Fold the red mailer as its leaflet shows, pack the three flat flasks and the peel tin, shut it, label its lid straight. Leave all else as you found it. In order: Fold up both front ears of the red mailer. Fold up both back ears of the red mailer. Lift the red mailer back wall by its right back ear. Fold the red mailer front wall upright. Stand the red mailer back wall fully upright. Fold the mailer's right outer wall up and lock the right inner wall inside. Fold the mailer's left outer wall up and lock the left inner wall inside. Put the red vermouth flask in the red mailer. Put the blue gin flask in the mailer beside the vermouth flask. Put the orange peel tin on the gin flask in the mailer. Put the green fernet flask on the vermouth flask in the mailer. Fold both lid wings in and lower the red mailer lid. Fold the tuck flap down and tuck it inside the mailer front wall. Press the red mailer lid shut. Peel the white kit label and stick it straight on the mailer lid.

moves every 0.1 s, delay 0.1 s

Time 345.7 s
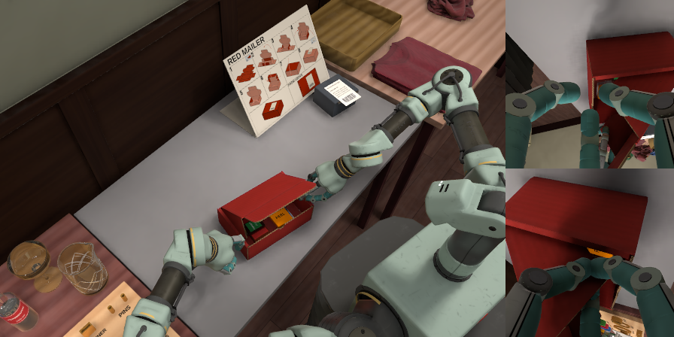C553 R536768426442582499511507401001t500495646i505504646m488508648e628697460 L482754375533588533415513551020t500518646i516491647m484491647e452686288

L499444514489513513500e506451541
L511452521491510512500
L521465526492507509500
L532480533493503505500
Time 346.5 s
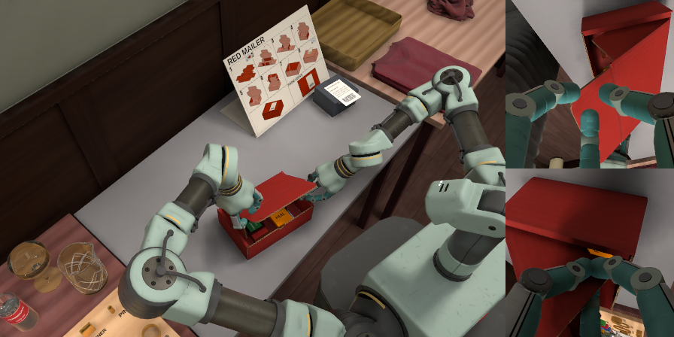C553 R536768426442582499511507401001t500495646i506504646m488508648e627697460 L497732393519598508422510561020t500518646i516491647m484491647e462662327

L544496539495497501500
L537496532496497501500
Rt500511494i488492492m517489489 L527497524497498500500
Rt500509494i489493493m516490490 L515498512
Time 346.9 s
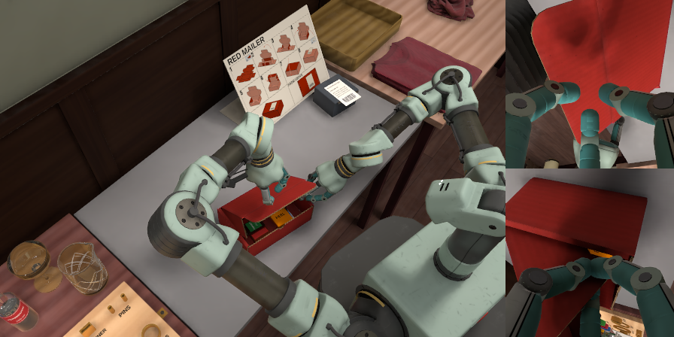C553 R537768426442582499511507401001t500495646i506504646m488508648e627696460 L512731407517598502419513557020t500518646i516491647m484491647e471658345

Rt500511494i488492492m517489489
Rt500512493i486491491m519488488
Rt500513493i485491490m520488487
hold
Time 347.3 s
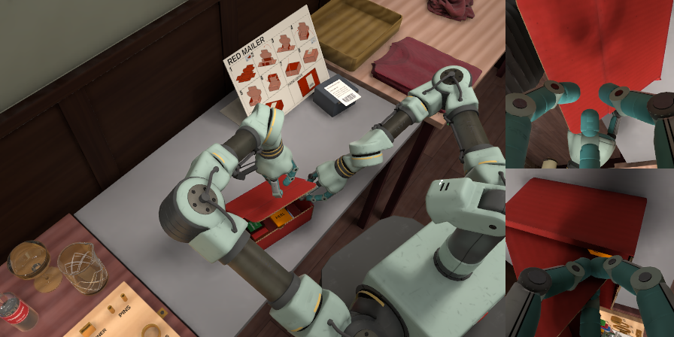C553 R536768426442582499511507401001t500495646i506504646m488508648e628697460 L515731409518598501419514557020t500518646i516491647m484491647e472659347

Rt500509495i490494494m515490491
hold
Rt500510495i489493493m516490490
Rt500509495i490494494m515490491 L499499499
Rt500510495i489493493m516490490
Rt500511494i488492492m517489489
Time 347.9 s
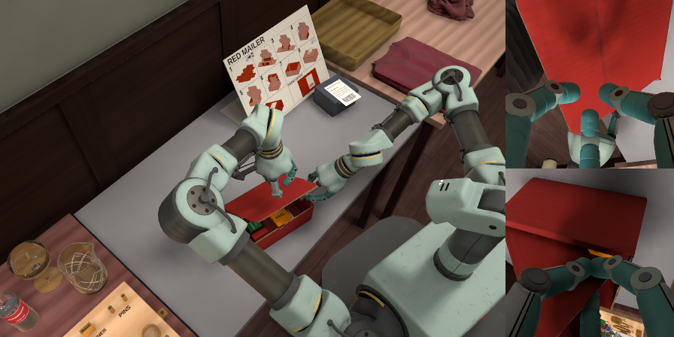C553 R537768426442582499511506401001t500495646i506504646m488508648e628697460 L514731409518598501419514557020t500518646i516491647m484491647e472659347

Rt500510495i489493493m516490490 L500499498
Rt500511494i488492492m517489489
Rt500512493i486491491m519488488
Rt500513493i485491490m520488487 Lt500508501i507496500m493496500
Lt500517501i514492500m486491500
Lt500524500i520488500m479488500
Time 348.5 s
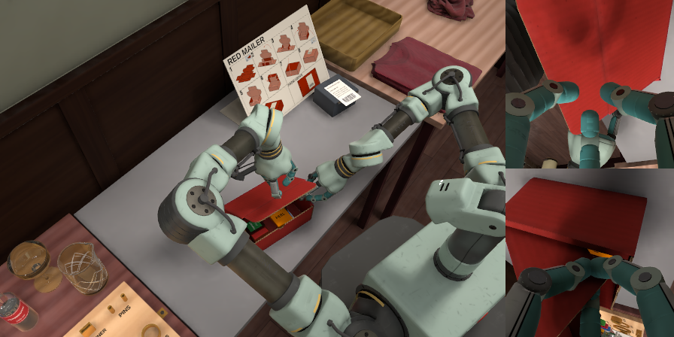C553 R536768426442582499511507401001t500495646i506504646m488508648e628697460 L514731409518598501419514557033t500525647i521488647m479488647e472659347

Lt500526500i523486500m476486500
Lt500527499i525486499m475486499
Lt500527499i525486499m475486499
Lt500528499i525486499m475486499
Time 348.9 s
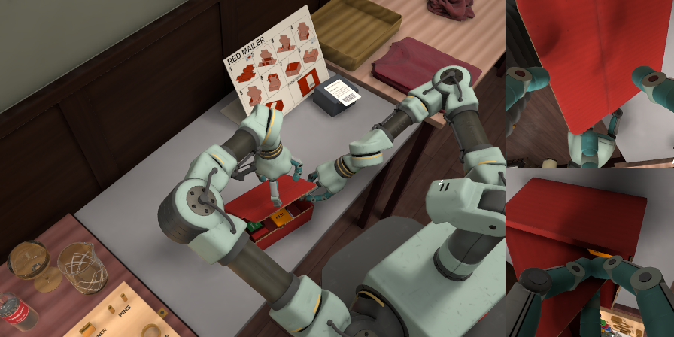C553 R536768426442582499511507401001t500495646i506504646m489508648e628697460 L514731409518598502419514557099t500559647i549472647m451472647e472659347

Rt500512492i486492490 Lt500523500i522487500m478487500
Lt500515500
Rt500511492i487492490 Lt500505500
Rt500508495i491495494m515490490 Lt500501500
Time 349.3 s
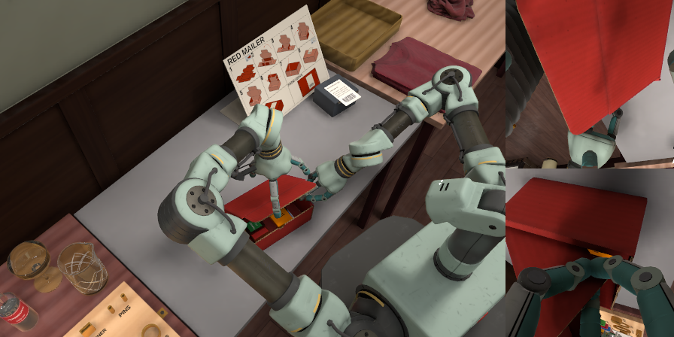C553 R536768426442582499511507401001t500495646i506504645m489508648e627697460 L514731409518598501419514557142t500582647i571459647m429459647e472659347

Rm515491491
hold
Rt500509496i490494495 L501504499
L501510499500499501500
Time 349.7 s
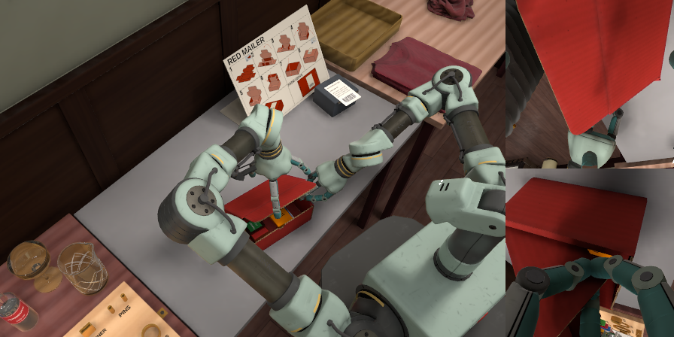C553 R536768426442582499511506401001t500495646i506504645m488507648e628697460 L514732409518598502419514557142t500582647i571459647m428459647e472659347

L502517498498500501500
Rt500511495i488493493m517490490 L503520498497501502500
Rt500512493i487492491m518489488 L503517498496503502500
Rt500513493i485491490m520488487 L503510498497504503500
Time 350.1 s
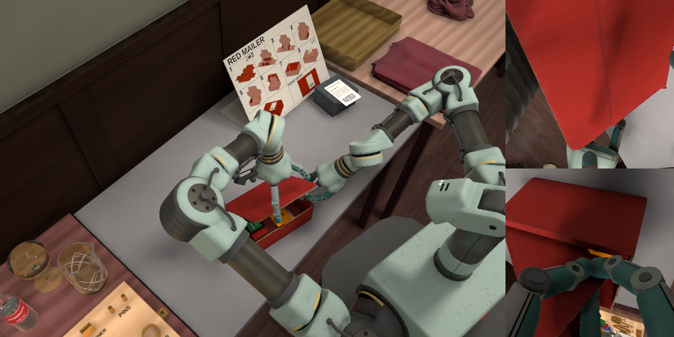C553 R536768426442582499511506401001t500495646i506504646m488508648e628697460 L515739409515599497420514558142t500582647i571459647m428459647e473662350

L502503499498503502500
hold
L501499499
Rt500509495i490493494m515490491
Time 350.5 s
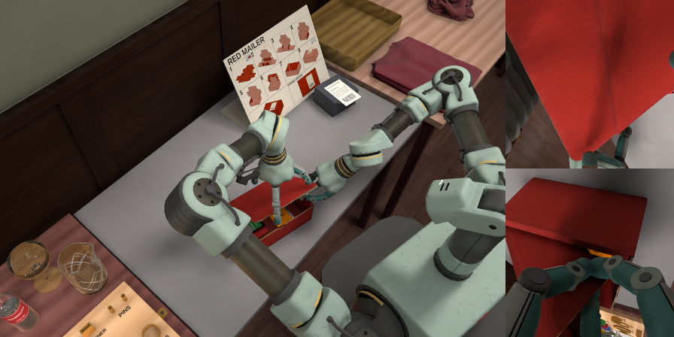C553 R536768426442582499511507401001t500495646i506504646m488508648e627697460 L516739409514599496421514559142t500582647i571459647m428459647e474661352

Rt500510495i489493493m517489490
Rt500511494i488492492m517489489
Rt500505496i493495495m512492492
Rt500495499i502501499m503497496
Rt500488500i509504501m497501498
Rt500488501i509505502m496502499
hold
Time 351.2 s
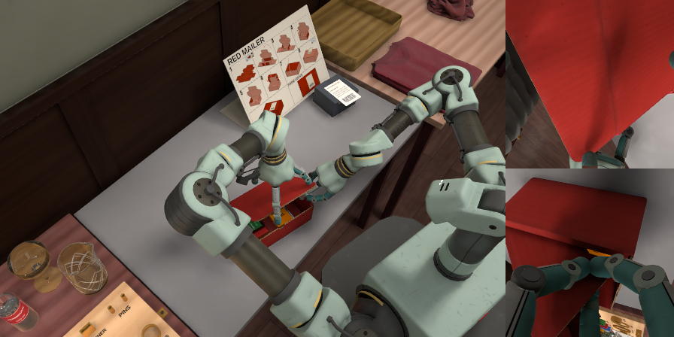C553 R537768426442582499511506401009t500488646i510506645m487507646e628697460 L516739409514599496421514559142t500582647i571459647m428459647e474662352

Rt500495501
Rt500496501
R500498498 Lm501500500
R503495496499499500500
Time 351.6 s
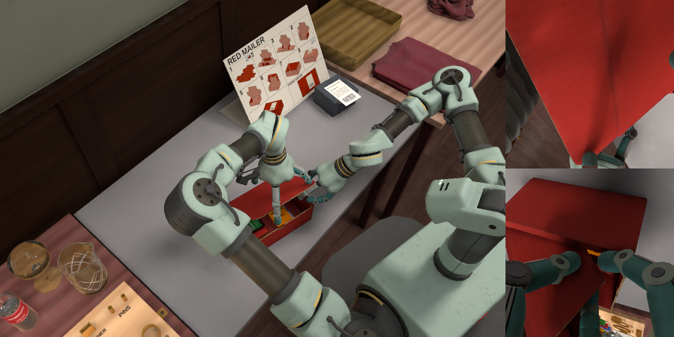C553 R536768426442581499511506401021t500481647i515508647m484509647e628697460 L516739409514599496421514559142t500582647i571459647m428459647e474661352

R507492494499497499500e503490499
R514486491498495498500t500501500e510482499 Lm501501500
R520482490497494497500t500502500
R528480495495495496500
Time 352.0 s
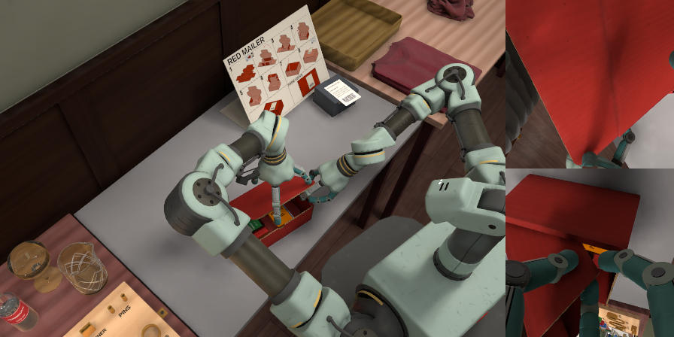C553 R540765424443582495515504401021t500480647i515509647m484509647e631691460 L516739409514599496421514559142t500582647i571459647m429459647e474661352

R535482502493497494500
R539486511490498492500 Lm500499500
R540489516488499491500
R532493516489500493500e533493492
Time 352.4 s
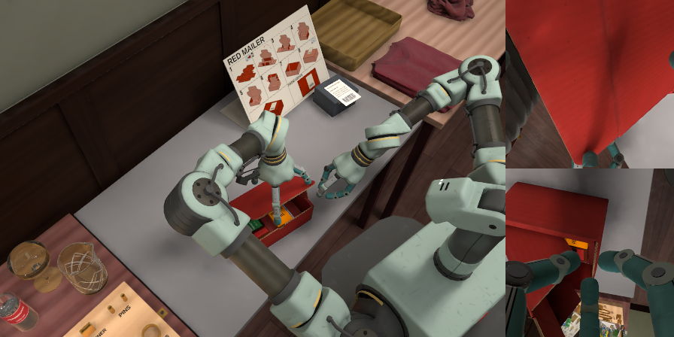C553 R553760425450585484519493402020t500481647i515509647m484509647e646685457 L516739409514599496421514559142t500582647i571459647m429460647e474661352

R524495512492500494500
R512498505
R505498501498500498500
hold
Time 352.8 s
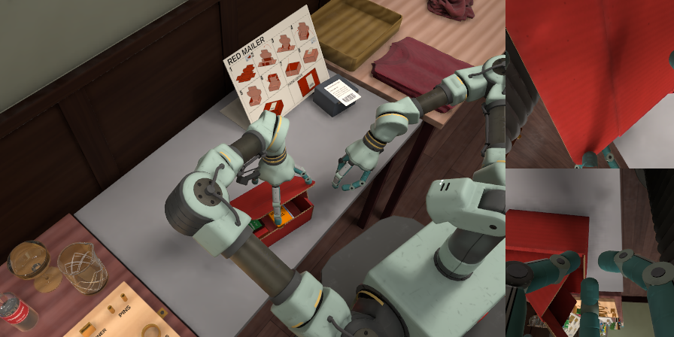C553 R561758430455586476518483403020t500481647i515509647m484509647e653684455 L516739409514599496420514559142t500582647i571459647m429459646e474662352

hold
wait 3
R498499498
hold
hold
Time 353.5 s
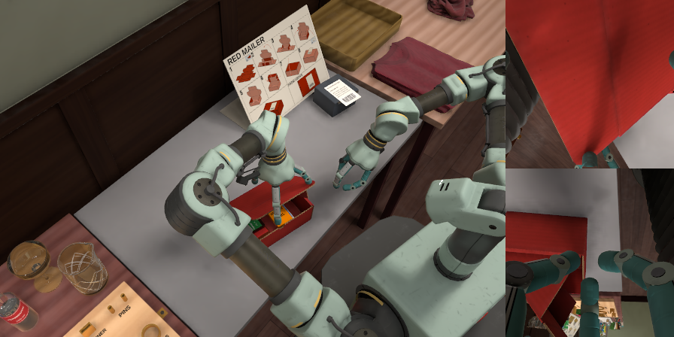C553 R561758429456586476518482403020t500481647i515509647m484509647e652684455 L516739409514599496420514559142t500582647i571459647m429459646e474662352

hold
hold
R496497504501498499500t500493500i507504500m494504500
R491496512503497497500t500485500i514508500m486508500
R483495524505494495500t500477500i520512500m480512500
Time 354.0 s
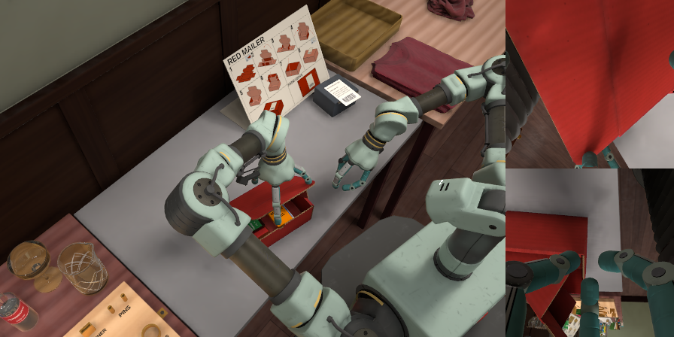C553 R560758431457587476519482403027t500478647i518510647m482511647e650684456 L516739409514599496420514559142t500582647i571459647m429459646e474662352

R477494533506493493500t500474500i523514500m477513500 Lm501500501
R470494540507491492500t500473499i525515499m476514499
R466494542507490492500t500478499i521512499m479512499
R461497540508489493500
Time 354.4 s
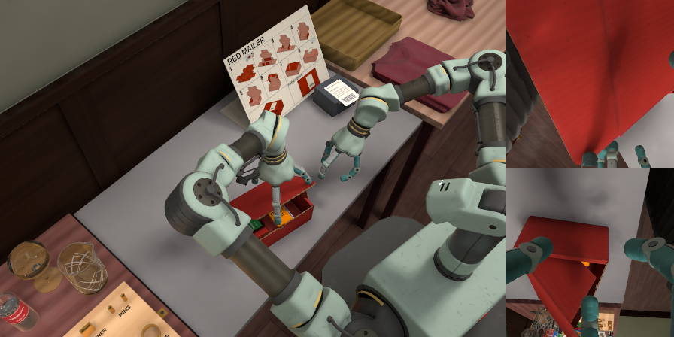C553 R550757446469593479529488405095t500443647i548528647m453528647e636680457 L516739409514599496420514559142t500582647i571459647m429459647e474662352

R458499536508488494500m493504500 L500499498m502500500
R454501532509488495500
R452503530508488496500
R450504528508488496500 Lm501500500
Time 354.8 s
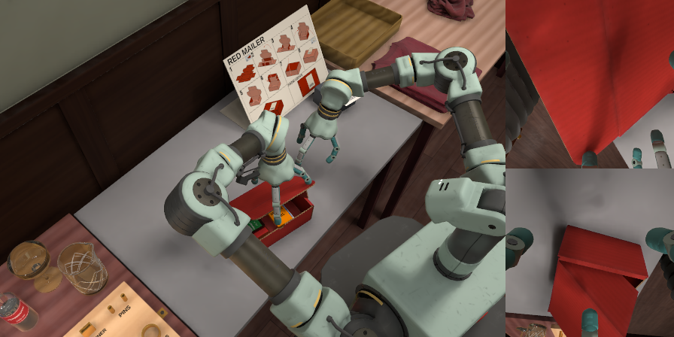C553 R536757458478596483541493409109t500437647i554531646m446532647e613680456 L516739409514599496420514559142t500582647i571459647m429459647e474661352

R450505525507489496500
R451507515507491497500
R454511504506493497500
R456515488505494498500
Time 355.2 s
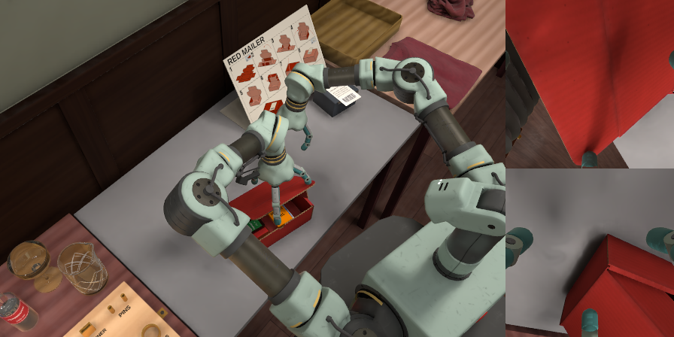C553 R517760467485598488553498415109t500437646i554531646m445532647e589686450 L515739409514599496421514559142t500582647i571459647m429459647e474661352

R457517477
R459519469502498499500
R461520467502499499500
R466521467
